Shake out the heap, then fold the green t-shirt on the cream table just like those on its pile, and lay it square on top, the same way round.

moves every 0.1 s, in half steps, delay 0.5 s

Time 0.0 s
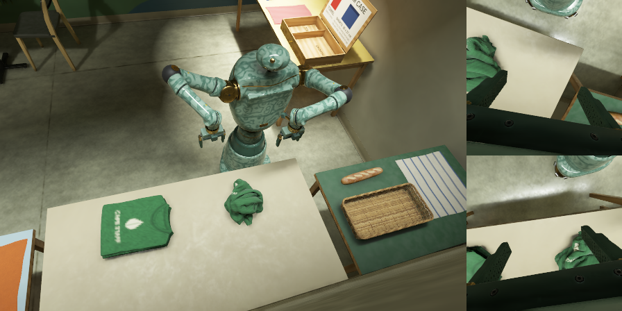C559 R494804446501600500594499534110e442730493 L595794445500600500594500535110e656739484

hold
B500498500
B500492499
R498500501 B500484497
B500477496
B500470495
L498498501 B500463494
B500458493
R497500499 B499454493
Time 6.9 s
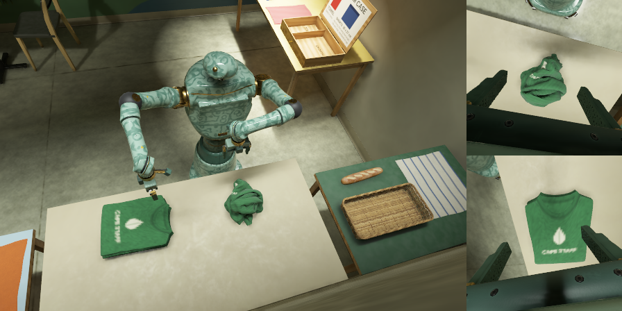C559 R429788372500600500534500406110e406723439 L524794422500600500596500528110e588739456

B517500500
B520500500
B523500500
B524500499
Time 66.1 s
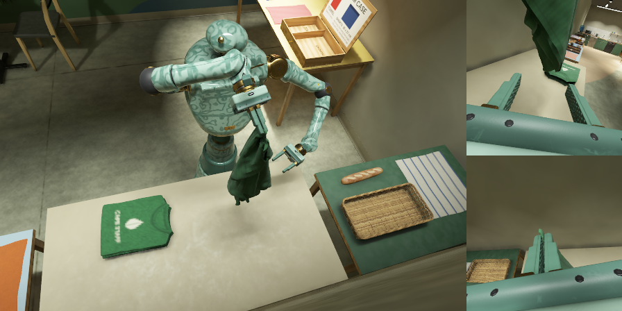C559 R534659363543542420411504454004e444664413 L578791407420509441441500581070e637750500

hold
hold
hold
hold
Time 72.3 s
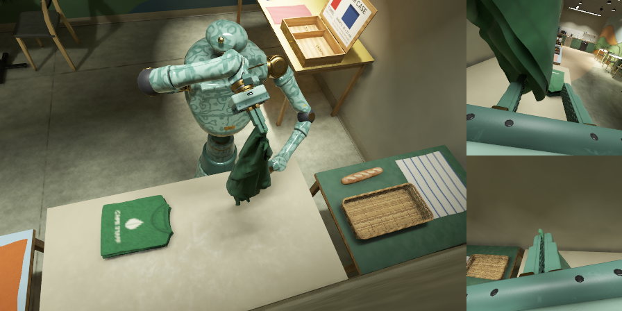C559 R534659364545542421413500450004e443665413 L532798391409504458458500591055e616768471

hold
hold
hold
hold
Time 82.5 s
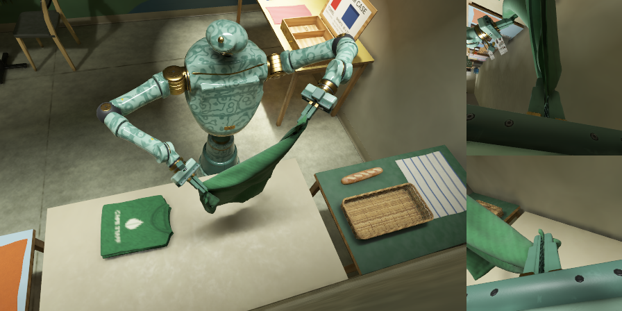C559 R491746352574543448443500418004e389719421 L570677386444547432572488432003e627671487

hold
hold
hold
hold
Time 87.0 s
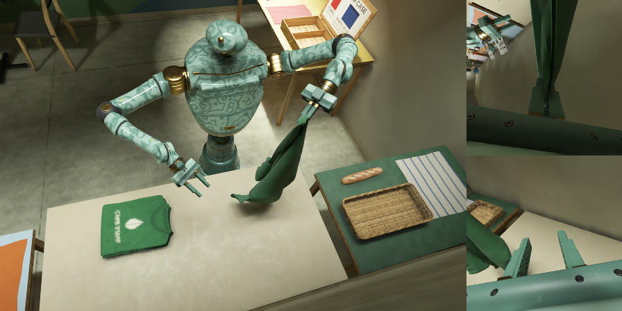C559 R491746352574543449443500418055e389719421 L570677386444547432572488432003e627671487

R483488515 L497472499
R468478524500500500510 L493464500
R452470533 L489460497
R445468540500498500500 L487460494
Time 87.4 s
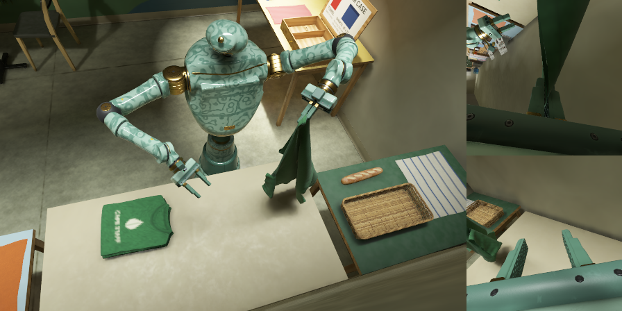C559 R491746352575543449443500418055e389719421 L570677386444547432572488432003e627671487

R452480533499490494500 L485460490
R465490523497480488500 L485458490498498501500
R472498515495474484500 L487458489497496502500
R473500514494474483500 L487458489498496504500
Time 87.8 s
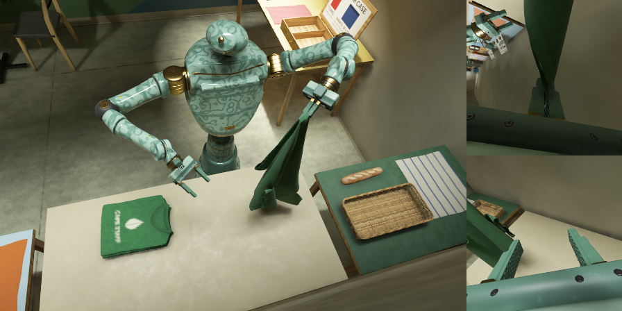C559 R488745354574543449443500418072e386718425 L570673385444547432572488432003e626669486

R474502515493474481500 L485458490499496503500
R476502514493474481500 L483458491498496501500
R478506513493474481500 L483458491497496502500
R481510511492474484500 L482460490497496502500
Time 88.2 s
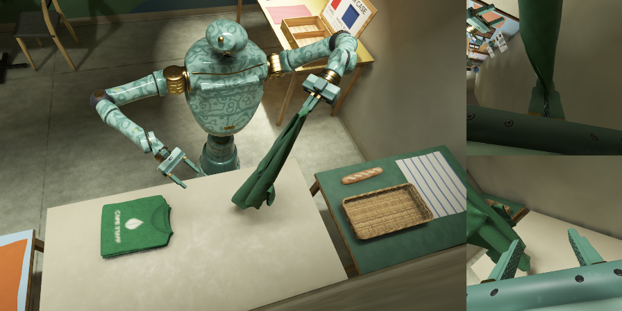C559 R478740361578540452447501415072e380718436 L567664384444547432572488432003e621665483

R486516511492474484500 L482460490498496501500
R488522512494474483500 L482460490498496501500
R492526510494476483500 L480464491497496502500
R495528508495478484500 L481468492
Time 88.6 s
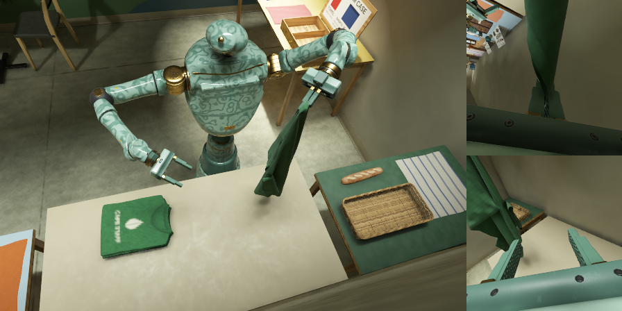C559 R472740364590528466464503407072e378719439 L564656382445545430574488434003e616661481

R499524505497484490500 L488476496498498501500
R500516504497490495500 L493484497
hold
R499502503
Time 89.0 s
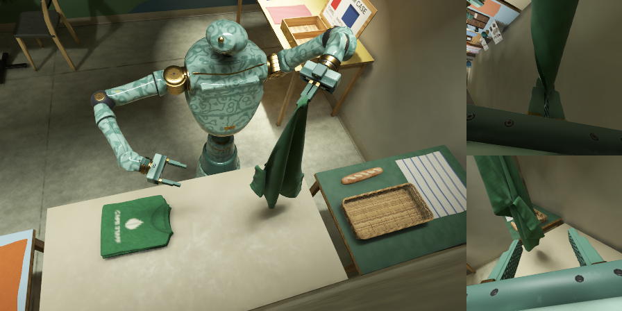C559 R468742366597514483482502402072e379721437 L560647379447544428576488436003e610658478

R499500503500500500500
R500500500
hold
hold
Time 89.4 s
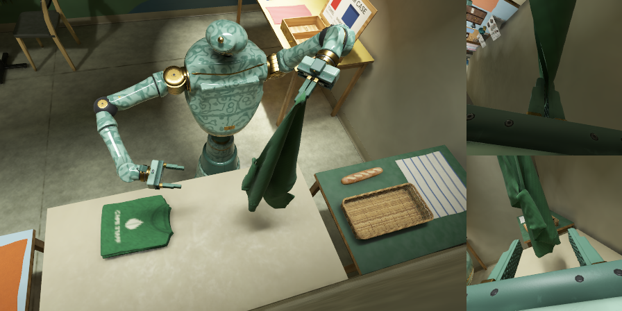C559 R467748367600504497497500400072e382724432 L557642377448542426577488438003e606656476

hold
hold
hold
hold
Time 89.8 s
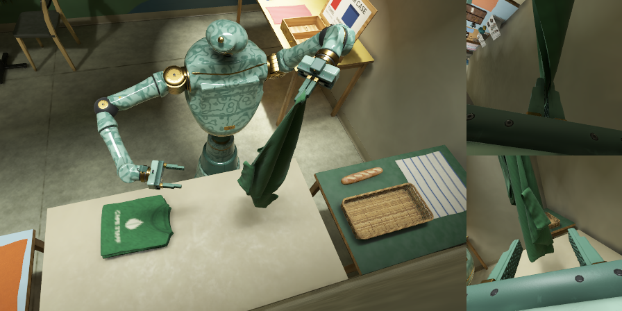C559 R467748367600504497497500400072e382724431 L557641378447542426577487438003e606656476

hold
hold
hold
hold
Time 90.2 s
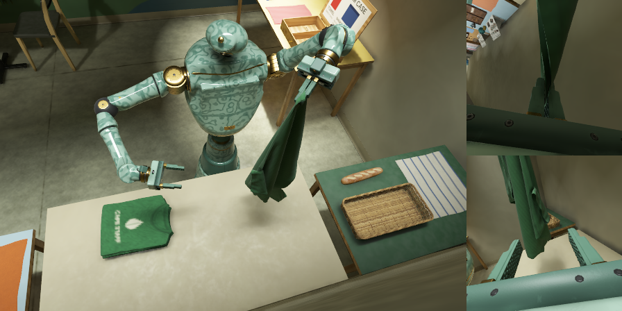C559 R467748367600504497497500400072e382724431 L557641377447542426577487438003e606656476

hold
hold
hold
hold
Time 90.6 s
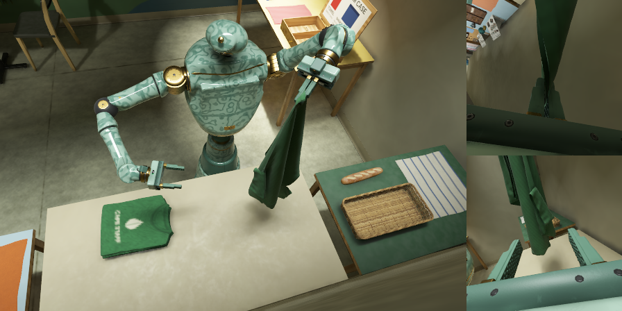C559 R467748367600504497497500400072e382724431 L557641377447542426577487438003e606656476

hold
hold
hold
hold
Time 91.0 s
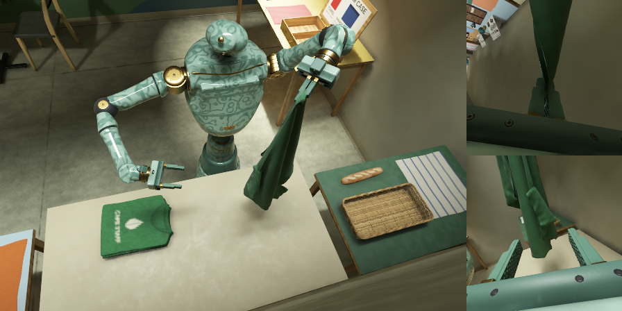C559 R467748367600504497497500400072e382724431 L557641377447542426577487438003e606656476

hold
hold
hold
hold
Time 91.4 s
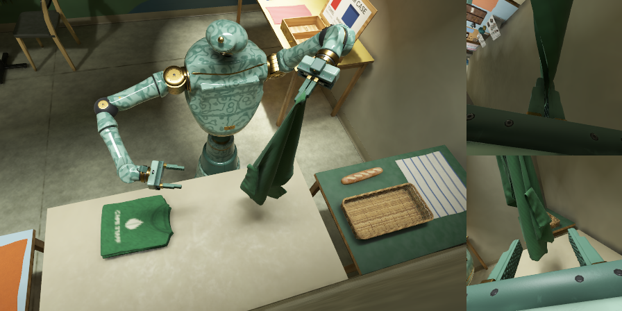C559 R467748367600504497497500400072e382724431 L557641377447542426577487438003e606656476

hold
hold
hold
hold
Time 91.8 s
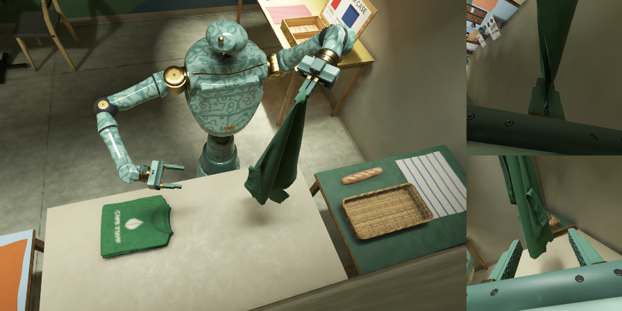C559 R467748367600504497497500400072e382724431 L557641377447542426577487438003e606656476

hold
hold
hold
hold
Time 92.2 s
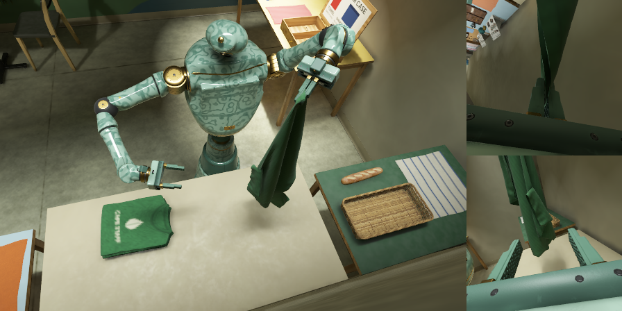C559 R467748367600504497497500400072e382724431 L557641377447542426577487438003e606656476

hold
hold
hold
hold
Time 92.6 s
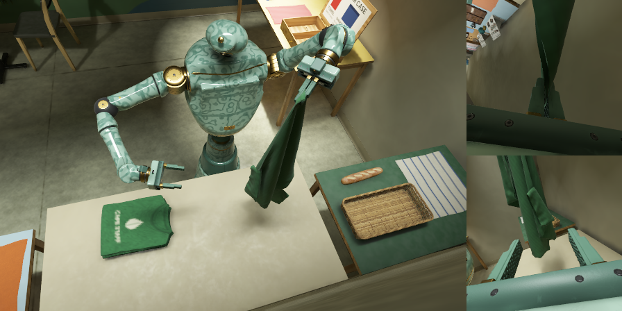C559 R467748367600504497497500400072e382724431 L557641377447542426577487438003e606656476

hold
hold
hold
hold
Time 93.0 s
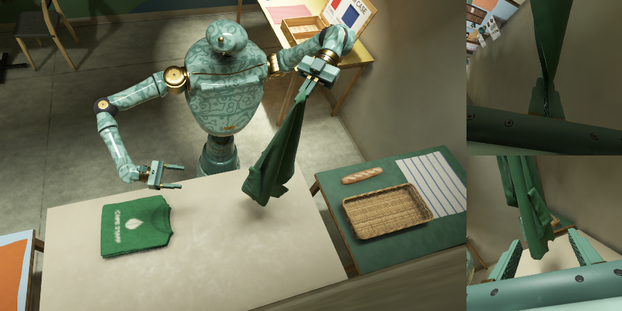C559 R467748367600504497497500400072e382724431 L557641377447542426577487438003e606656476

hold
hold
hold
hold
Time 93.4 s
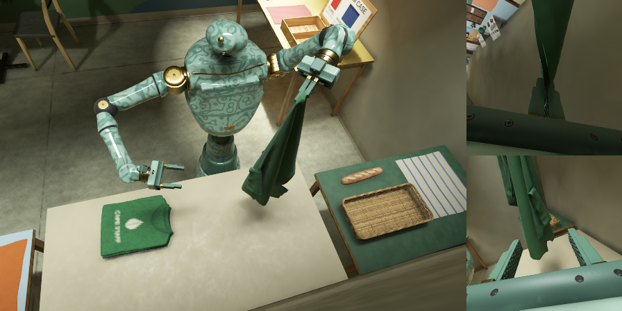C559 R467748367600504497497500400072e382724431 L557641377447542426577487438003e606656476

hold
hold
hold
hold
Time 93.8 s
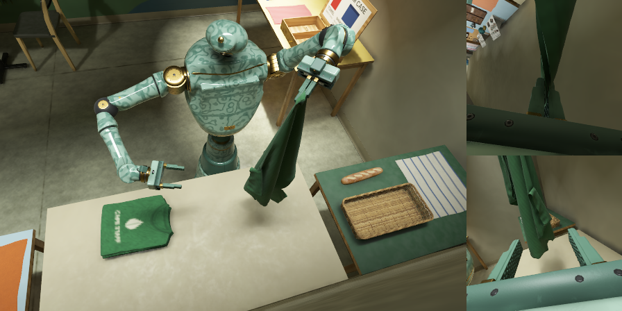C559 R467748367600504497497500400072e382724431 L557641377447542426577487438003e606656476

hold
hold
hold
hold
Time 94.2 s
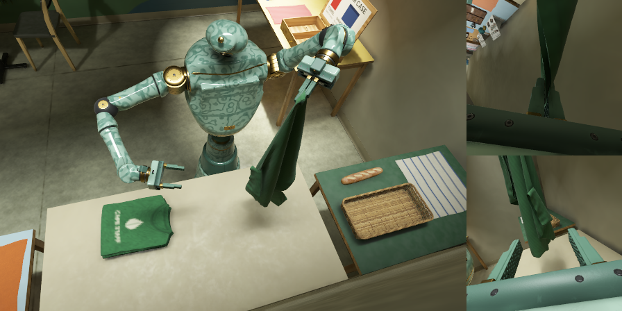C559 R467748367600504497497500400072e382724431 L557641377447542426577487438003e606656476

hold
hold
hold
hold
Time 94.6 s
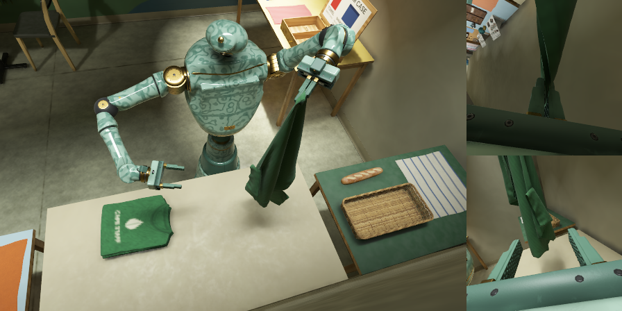C559 R467748367600504497497500400072e382724431 L557641377447542426577487438003e606656476

hold
hold
hold
hold
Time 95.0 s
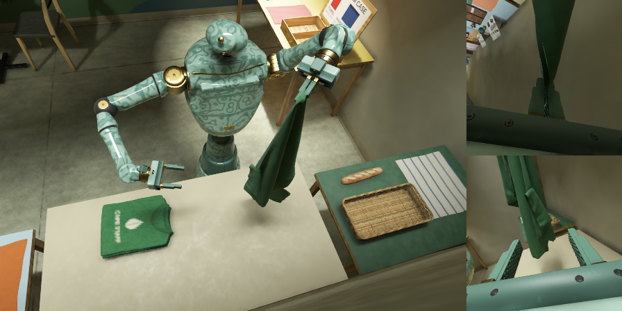C559 R467748367600504497497500400072e382724431 L557641377447542426577487438003e606656476

hold
hold
hold
hold
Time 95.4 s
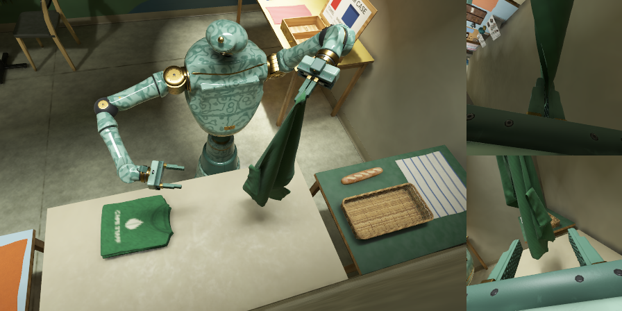C559 R467748367600504497497500400072e382724431 L557641377447542426577487438003e606656476

hold
hold
hold
hold
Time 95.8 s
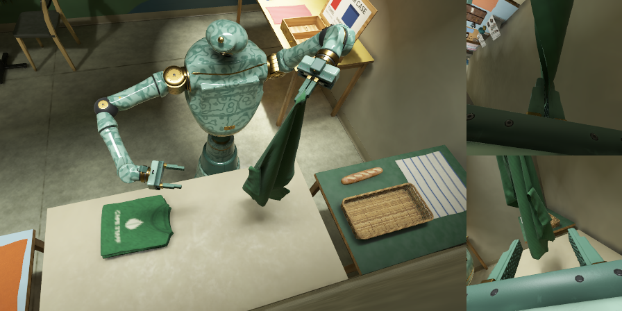C559 R467748367600504497497500400072e382724431 L557641377447542426577487438003e606656476

hold
hold
hold
hold
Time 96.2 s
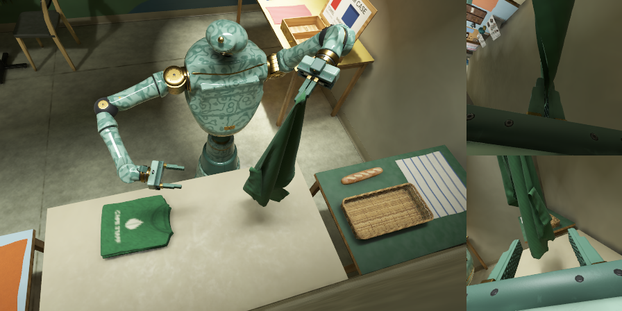C559 R467748367600504497497500400072e382724431 L557641377447542426577487438003e606656476

hold
hold
hold
hold
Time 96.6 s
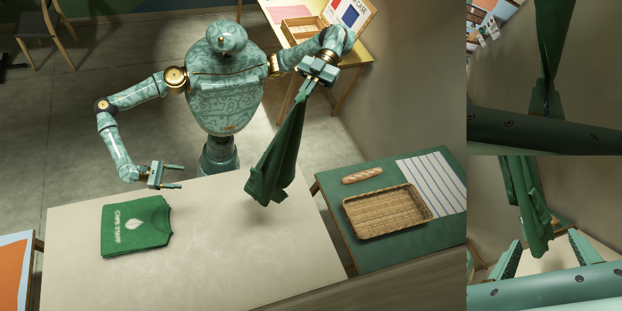C559 R467748367600504497497500400072e382724431 L557641377447542426577487438003e606656476

hold
hold
hold
hold
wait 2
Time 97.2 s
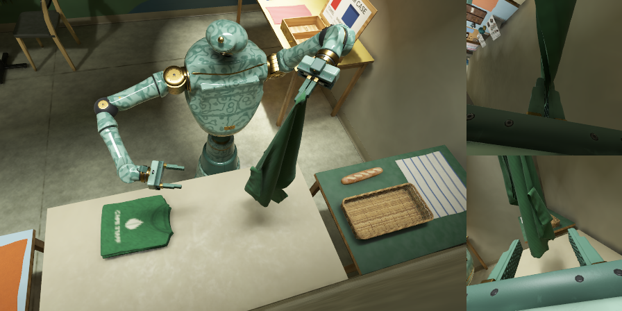C559 R467748367600504497497500400072e382724431 L557641377447542426577487438003e606656476

hold
hold
hold
hold
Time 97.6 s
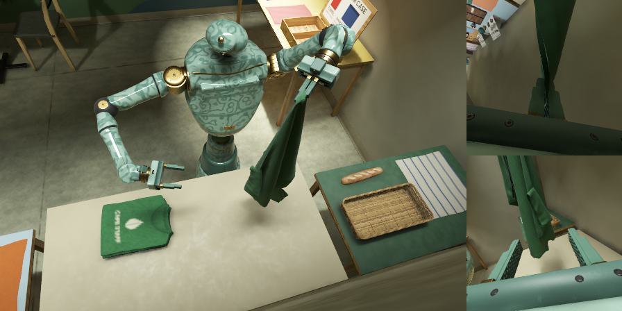C559 R467748367600504497497500400072e382724431 L557641377447542426577487438003e606656476

hold
R508502502500502500500
R519506505500504500496
R535512507500510500500
R550516510501514502496
R564520510499518503500
R573522510499520503496e507506489
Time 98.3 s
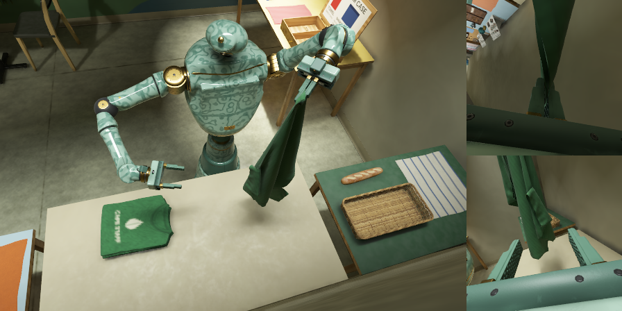C559 R467748367600504497497500400072e382724431 L557641377447542426577487438003e606656476

R577526512501520502500
R577526512501520502496
R577528512499522503500
R575526513499522503496
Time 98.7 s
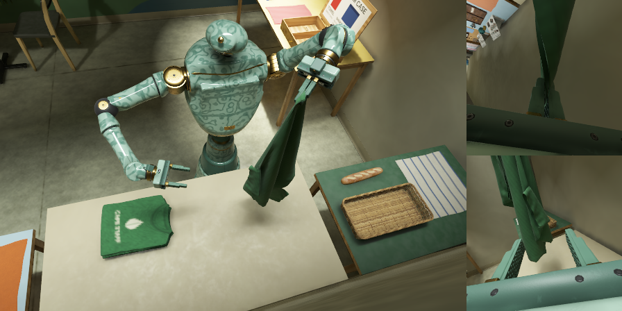C559 R474751368600504491491500400064e382725431 L557641377447542426577487438003e606656476

R576528515499520503500
R576528518501518502497
R575528516501520502500
R570526512501522502497e573642536
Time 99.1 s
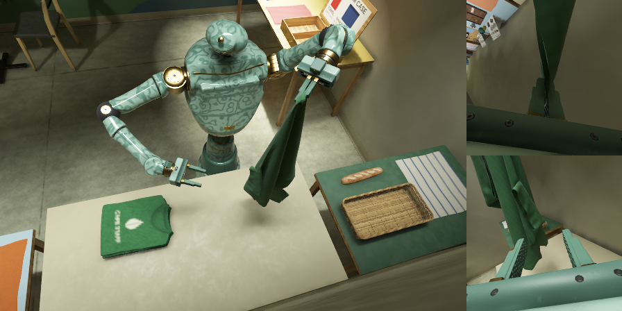C559 R490756370597505477477501403056e385729428 L557641377447542426577487438003e606656476

R563524509501522502500e580620536
R558520507501520502500
R541514506501514502500
R525510503500510500500
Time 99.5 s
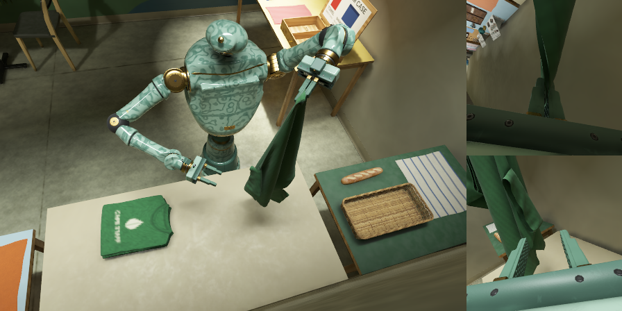C559 R506762373593507464464500407049e392746427 L557641377448542426577487438003e606656476

R513504502
hold
hold
hold
